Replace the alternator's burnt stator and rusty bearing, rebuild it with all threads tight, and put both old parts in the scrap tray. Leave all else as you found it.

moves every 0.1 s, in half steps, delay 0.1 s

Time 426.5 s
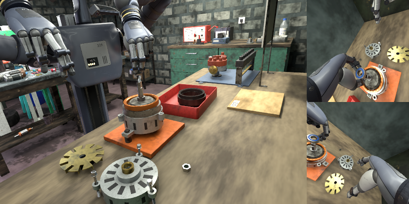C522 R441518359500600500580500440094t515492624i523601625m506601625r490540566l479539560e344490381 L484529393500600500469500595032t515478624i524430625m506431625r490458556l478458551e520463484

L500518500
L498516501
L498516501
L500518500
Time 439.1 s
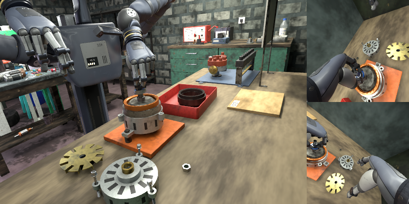C522 R441517360501600500580499440094t515492624i523601625m506601625r490540566l479539560e344490381 L484542393500600497469503595013t516473625i522446622m506444618r490457556l478458551e521468479

L505544502t502468488i499503499m500505502
L503532503t502471490i500501500m500504503
L504522505t501477493i500498501m500502504
L502510506t500483495i501496502m500499505
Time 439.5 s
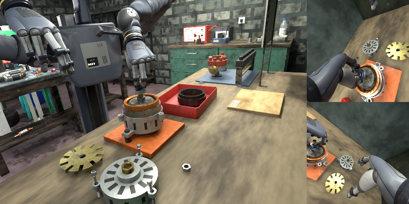C522 R441517360501600500580500440094t515492624i523601625m506601625r490540566l479539560e344490381 L484542393500600499469501595012t516473625i522447622m506444619r490457556l478458551e521468479

L502500506t499497499i501491503m501494506r500501502l500501502e497492503
L503494503t499506500i501486502m501488505r500503507l501502506
L503496501t497510501i501490501m501487504
Lt498507501i500496500m500493501r500501504l500501504
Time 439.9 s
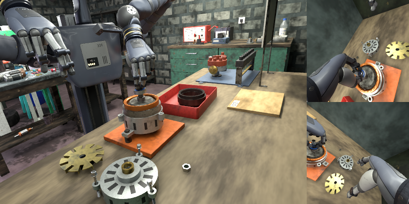C522 R441517359500600500580500440094t515492624i523601625m506601625r490540566l479539560e344490381 L485541394500600500469500595016t516468624i523437625m506437625r490458559l479460553e521466480

Lt500502501m499500500r500500502
Lt501496500i500504500m500506499r500500503l500500503
Lt501488497i500503499m500505498l501500502
Lt500498500i500500501m500501500
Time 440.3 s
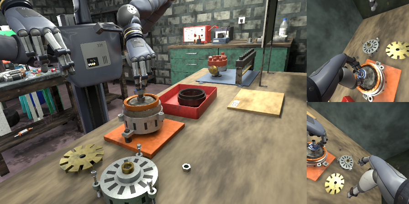C522 R441517359500600500580500440094t515492624i523601625m506601625r490540566l479539560e344490381 L485540394500600500469500595025t515473625i524433625m506433626r490459564l478461558e521466481

Lt501493498i499503499m500504499
Lt502477492i498512497m499512496r500500498l500500498
Lt505462481i497520492m499519491r500500497
Lt499507502i501497501m500496502r500501500l500500499
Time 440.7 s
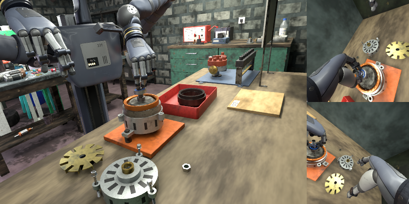C522 R442517359500600500580500440094t515492624i523601625m506601625r490540566l479539560e344490381 L485540394500600500469500595009t516464622i523439624m506440623r490459565l479461559e521466481

Lt496513503i502494502m501494502r500500502l500500502
Lt494516504i502493503m501493503r500500502l500500502
Lt495511502i501497501m501497501
Lt499502500i499500500m500501500
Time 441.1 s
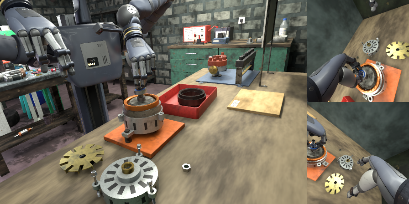C522 R441518359500600500580500440094t515492624i523601625m506601625r490540566l479539560e344490381 L485540394500600500469500595020t515470624i524436626m506436625r490460565l479461559e521466481

Lt501495499i499503499m500503499
Lm500503500
Lt501496500i500502500
hold
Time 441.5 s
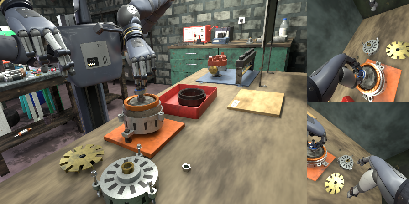C522 R441518359500600500580500440094t515492624i523601625m506601625r490540566l479539560e344490381 L485540394500600500469500595018t514470624i523437625m507437625r490460566l479461559e521466481

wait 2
L500506500
L500512500
L501516502
L501520502
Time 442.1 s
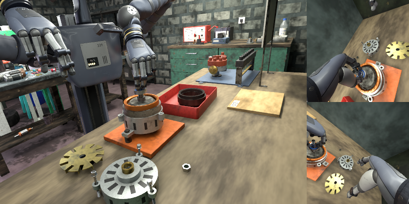C522 R441517359500600500580500440094t515492624i523601625m506601625r490540566l479539560e344490381 L485541393500600500469500595016t515469625i523438625m507439625r490460566l479461559e521466480

L501526502m500499501
L501530502
L501530502m500498501
hold
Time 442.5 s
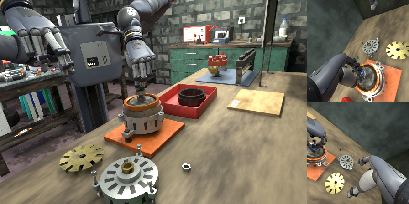C522 R441517360500600500580500440094t515492624i523601625m506601625r490540566l479539560e344490381 L485542393500600499469501595015t515469625i523438625m506439624r490460566l479461559e521467480

Lt501499500i501499500m500497502
hold
L501524502t501498499
L501526502
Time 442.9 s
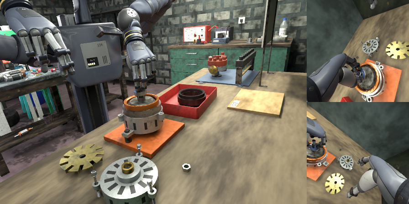C522 R441517360500600500580500440094t515492624i523601625m506601625r490540566l479539560e344490381 L485543393500600499469501595015t515469625i524439625m506439624r490460566l479461559e521467480

L501530502t501498500i500499501m500496503
L501534502t501498500m500498502
L501536502t501489497i499504499m500503499r500500499l500500499
L503536501t502481494i499509497m500508497r500500497l501500497
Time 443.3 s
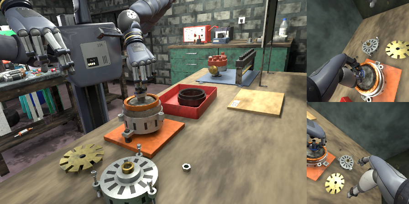C522 R441517360500600500580500440094t515492624i523601625m506601625r490540566l479539560e344490381 L485544394500600499469501595015t515469624i524438625m506439625r490460566l479461559e521468479

L503534501t501486496i499506498m500505498
L503534501t501494499i499500500m500502500r500500497l501499497
Lt501494499i500499500r500500497
L504534499m500503500l500500498
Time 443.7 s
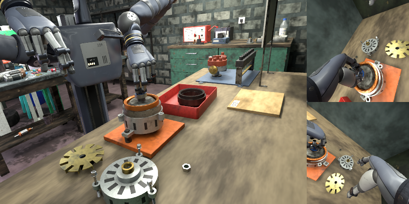C522 R441517360501600500580500440094t515492624i523601625m506601625r490540566l479539560e344490381 L484545394500600499469501595009t515465623i523443624m506440624r490460562l479460556e522468479

Lt501492498i500501500m500504500r500500497l500500498
R505506492t500504500i500496500m500495500 L504530499t501493499i500501500m500503500
R521520482t500512500i500488500m500488500 L504514499t500498500m500501500r500500501l500499500e495496498
R540538471i500489500m500488500 L504492499t500501500i500499500m500499500l500500501
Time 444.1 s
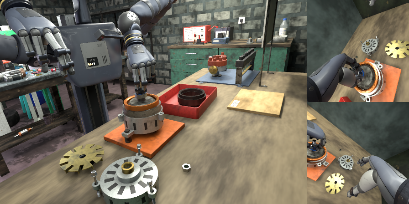C522 R442518359501600500580500440088t515495625i523598626m506598625r490540566l479539560e344490381 L484545394500600499469501595009t515465623i523443624m506440624r490460559l479460554e522469479

R557558463500498500500t500509500i500496500m500495500 L502466499t500502500i500497500m500498500
R563568462i500497500m500497500 L502440499t500503500i500496500m500497500
R553560470500498500500t500512500i500494500m500494500r500500499l500500499 L501438502t500503499i500495500m500495500l501500501
R542548476t500501500i500498500m500498500r500501500l501500500e538504486 L501452502t500506500i500493501m500495501r500500502l500500502
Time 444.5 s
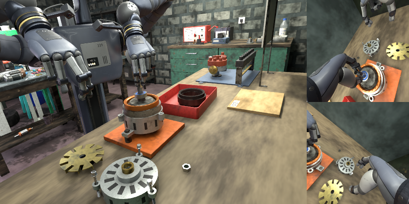C522 R454531351500600501581501441067t515507625i523589626m506588625r490540566l479539560e353492376 L485536394500600500469500595016t515469624i523439624m506437624r490460561l479460555e521465481

R536542476t500512499i500495500m500494499r500500499l500500499 L500460500i500494501m500496501r500500503l500501503
R534538477t500495500i500501500m500502500r500500501l500500501 L502460499t500504501i500495501m500497501r500499503e493484511
R535540479 L509466507r500500502l501501502
R536540481 L516472515r500500502l500500502
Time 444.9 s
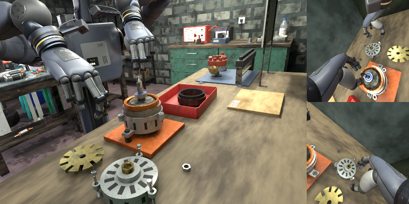C522 R462540346500600501581501441059t515512625i523585626m506585625r490540566l479539559e362493374 L485527394500600500469500595028t515475624i523432625m506432625r491460564l479461558e520462484

R536540481498498501500 L521476518500498500500
R537542478 L526476520l500500501
R545552471 L547482536500498500500
R552562466e559522492 L571488555500496500500e539506573
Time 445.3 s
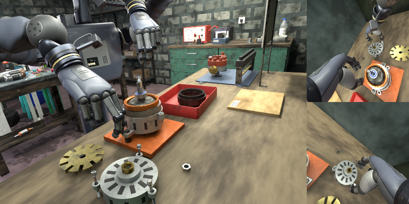C522 R470549341499600500582501442065t515507625i523587626m506587625r490540567l479539560e370496371 L491522398500600500468500595029t515475624i523431625m506431625r491460566l479461559e523461490

R548552474 L583490566500494500500e541510583
R534534483499498498500 L585490569e539518586
R516518490 L582490568502496499500e537524584
L579490565502494499500e532528582
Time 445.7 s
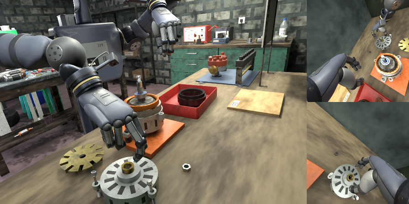C522 R479559336500600501582501443065t515507625i523587626m506587625r490540567l479539560e381501370 L509520413500600500465500593029t515475624i523431625m506431625r491460566l479461560e531464507

L575492560e525530576
L570492553500496500500e520530567
L555494542500496500500e514524550
L536496529
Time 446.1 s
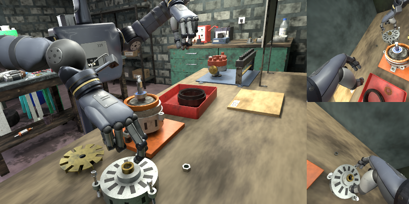C522 R479559336500600500582500443065t515507625i523587626m506587625r490540567l479539560e382501370 L524518425500600500461500592029t515475624i523431625m506431625r491460566l479461560e537470524

L516498514
L503498503
R500500500
hold
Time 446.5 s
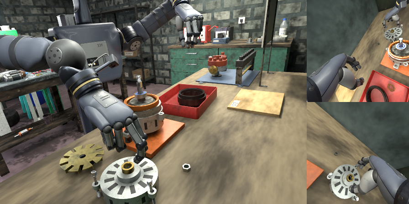C522 R479559336500600500582500443065t515507625i523587626m506587625r490540567l479539560e382501370 L528517428500600500461500592029t515475624i523431625m506431625r491460566l479461560e539473529

hold
hold
R501520502
R499542504498500501500
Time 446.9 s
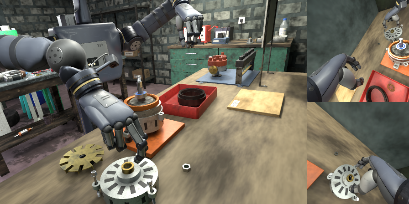C522 R479560336500600500582500443065t515507625i523587626m506587625r490540567l479539560e382501370 L528517428500600500461500592029t515475624i523431625m506431625r491460566l479461560e538473529

R499548504
R501542502
R500540500
R498536501
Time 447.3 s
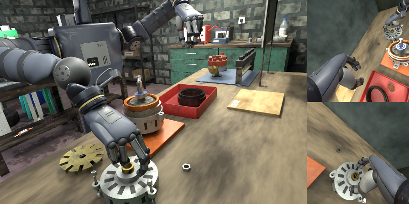C522 R479569337500600500582500443065t515507625i523587626m506587625r490540567l479539560e382505369 L528517428500600500461500592029t515475624i523431625m506431625r491460566l479461560e538473529

R500520500
R500506500
hold
Rt500503500i500497500m500496500
Ri500496500m500495500
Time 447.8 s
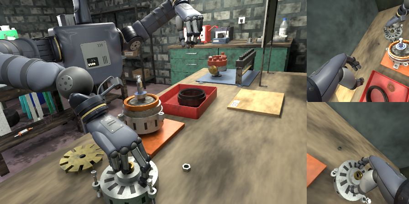C522 R479573337500600500582500443065t515507625i523587626m506587625r490540567l479539560e383508369 L528517428500600500461500592029t515475624i523431625m506431625r491460566l479461560e538473529

Rt500504500i500496500m500495500
Rt500503500i500496500m500495500
Rt500503500i500495500m500495500
Rt500503500m500495500
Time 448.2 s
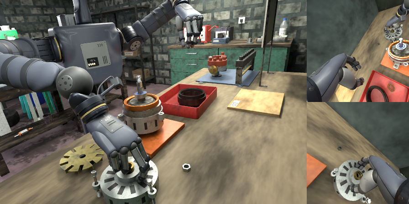C522 R479573337500600500582500443056t515510625i523582626m506581625r490540567l479539560e383508369 L528517428500600500461500592029t515475624i523431625m506431625r491460566l479461560e538473529

Rt500504500i500495500m500495500
Ri500495500m500498500
Rt499499500i500495500m500501500
Rt500504499i500498499m500497499r500500499l500500499
Rt501515498i500494499m500492498r500500497l500500498
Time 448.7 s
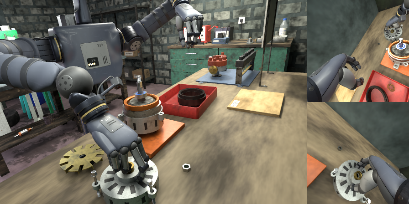C522 R479573337500600500582500443050t515512625i524576626m506578625r490540567l478539560e383507369 L528517428500600500461500592029t515475624i523431625m506431625r491460566l479461560e538473529

Rt501525495i499489498m500488497l501500497
Rt501526495i499487498m500488497r500500497
Rt501527494i499486497m500486496r500500497l501501497
Rr500500497
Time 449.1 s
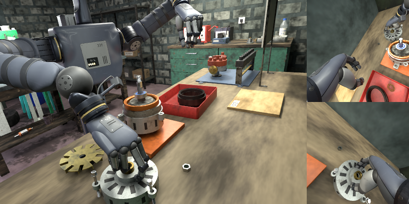C522 R479573337500600500582500443045t516515624i524575625m506576625r490540563l479539557e383507369 L528517428500600500461500592029t515475624i523431625m506431625r491460566l479461560e538473529

Rr500500497l500500498
Rr500500497l500500498
R500498500
R500480500r500501497l500501498e503482501
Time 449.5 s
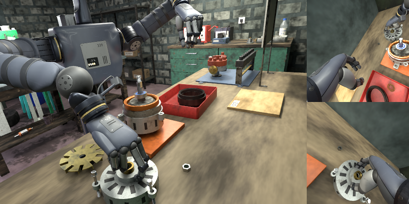C522 R479573337500600500582500443045t516515624i524575625m506576625r490540559l479540554e383507369 L528517428500600500461500592029t515475624i523431625m506431625r491460566l479461560e538473529

R500460500e499472503
R501442504e494476502
R499438509t503526494r499501499l500501499e492478503
R502434516e493470505
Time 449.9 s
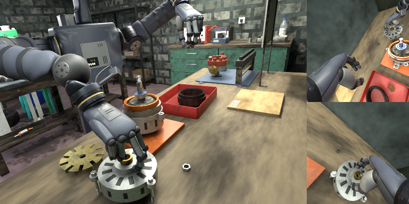C522 R479565337500600500582500443045t515516624i525574625m506576625r490541557l478541552e382504370 L528517428500600500461500592029t515475624i523431625m506431625r491460566l479461560e538473529

R504432528500498500500
R506428540500496500500r500502499l500500499
R505426549500496500500
R506424551500496500500
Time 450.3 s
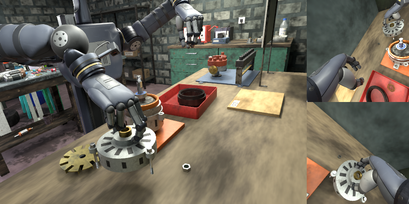C522 R480551344500600500583500444045t516516624i525574625m506576625r490543556l478542551e381497371 L528517428500600500461500592029t515475624i523431625m506431625r491460566l479461560e538473529

R506426551500496500500
R506426551500494500500e500460511
R506426551
R506426553501496502500
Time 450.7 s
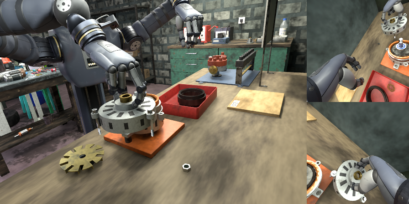C522 R481535355500600499585500447044t516516624i525574625m506576625r490543556l478541551e380490373 L528517428500600500461500592029t515475624i523431625m506431625r491460566l479461560e538473529

R504428554501496502500
R504434558500494500500
R507442566e507466514
R508458576500496500500e510466516
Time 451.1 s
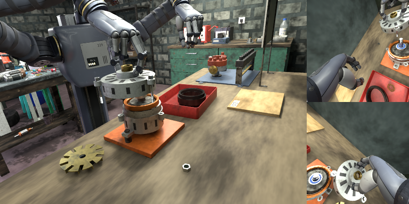C522 R482521367500600499587500450044t516516624i525574625m506576625r490543556l478541551e381483375 L528518428500600500461500592029t515475624i523431625m506431625r491460566l479461560e539473529

R508470582500494500500e512470515
R510482586e516474514
R508490582502496499500e517478513
R506494570e517482511
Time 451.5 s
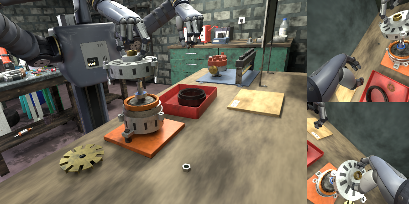C522 R484516385500600499588500453044t516516624i525574625m506576625r490543556l478541551e383476378 L528517428500600500461500592029t515475624i523431625m506431625r491460566l479461560e538473529

R504496554500496500500e514486510
R502496529
hold
hold
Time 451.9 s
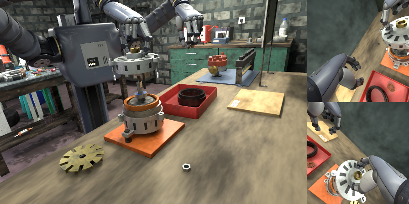C522 R485516394500600499589500455044t516516624i525574625m506576625r490543556l478541551e386473380 L528517428500600500461500592029t515475624i523431625m506431625r491460566l479461560e538473529

hold
hold
hold
R501506502502500499500
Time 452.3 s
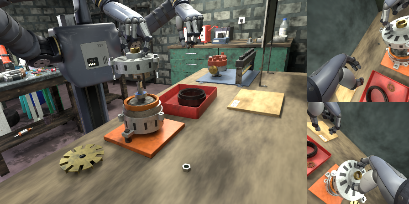C522 R485516394500600499589500455044t516516624i525574625m506576625r490543556l478541551e386473380 L528517428500600500461500592029t515475624i523431625m506431625r491460566l479461560e538473529

R498518501
R498524501
R498524501500498500500
R500524500
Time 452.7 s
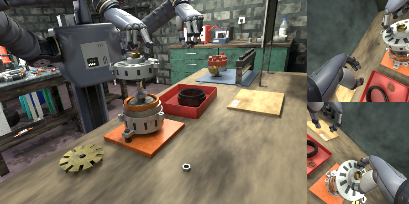C522 R485520394500600500589500455044t516516624i525574625m506576625r490543556l478541551e386475379 L528517428500600500461500592029t515475624i523431625m506431625r491460566l479461560e538473529

R498524501
R498524501
R499524503
R501526502e503506497
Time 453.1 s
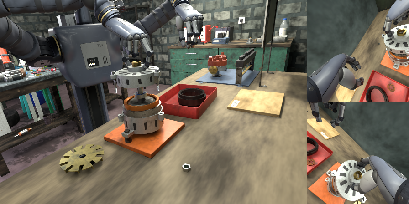C522 R485526394500600500590500456044t516516624i525574625m506576625r490543556l478541551e386478378 L528517428500600500461500592029t515475624i523431625m506431625r491460566l479461560e538473529

R500524500e501504497
R498524501e501508496
R498524501t501526494i497486497e501510496
R498526501e503510497
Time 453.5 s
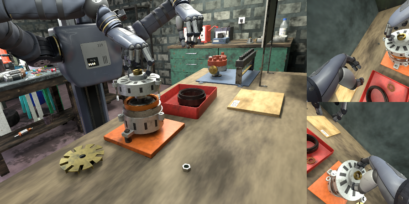C522 R485533394500600500590500456044t516516624i525574625m506576625r490543556l478541551e387479377 L528517428500600500461500592029t515475624i523431625m506431625r491460566l479461560e538473529

R500526500e503510497
R501524502e502510495
R499520503e501508496
R498514501e501506497
